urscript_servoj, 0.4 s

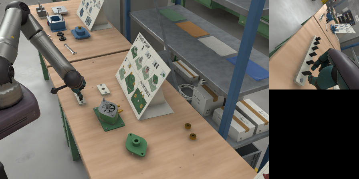R joints -45 77 -43 120 -37 -75 12, 466 107 53, 32 -5 -95, 42 90 9, 6, tips 15 32 124, 15 61 125, 6 44 75, -10 40 66, -22 39 59. Torso joints 806. Base. Camera -226 -866 927, 61 53 -59, 66 -75 1
servoj([-0.7778, 1.3475, -0.7559, 2.0870, -0.6472, -1.3076, 0.2179])
rq_move(240)
set_thumb([0.015, 0.032, 0.124])
set_index([0.015, 0.061, 0.125])
set_middle([0.006, 0.044, 0.075])
set_ring([-0.010, 0.040, 0.066])
set_little([-0.022, 0.039, 0.059])
set_torso([0.806])
set_base([0.000, 0.000, 0.0000])

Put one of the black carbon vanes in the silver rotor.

servoj([-0.7772, 1.3759, -0.7473, 2.0694, -0.6290, -1.3143, 0.2165])
rq_move(248)
set_thumb([0.015, 0.035, 0.124])
set_index([0.015, 0.058, 0.125])
set_middle([0.006, 0.043, 0.074])
set_ring([-0.010, 0.040, 0.065])
set_little([-0.021, 0.039, 0.059])
